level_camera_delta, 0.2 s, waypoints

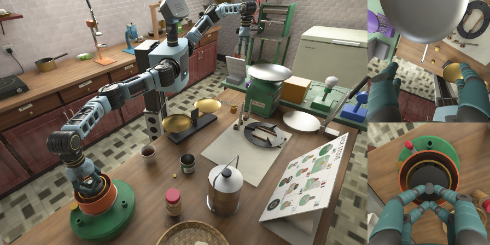R -373 604 424, 0 100 0, 89 0 46, 11, tips 19 -12 130, 19 15 130, -19 6 130, -19 -4 130. L 340 396 1218, 0 100 0, -25 0 -97, 112, tips 19 66 131, 19 -66 131, -19 -66 131, -19 66 131. Base. Camera 815, -3 61 79, 100 5 0

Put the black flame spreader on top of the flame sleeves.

R500503500500500500489t500510496i500481491m500483491r500517491 L500500500 B500500500
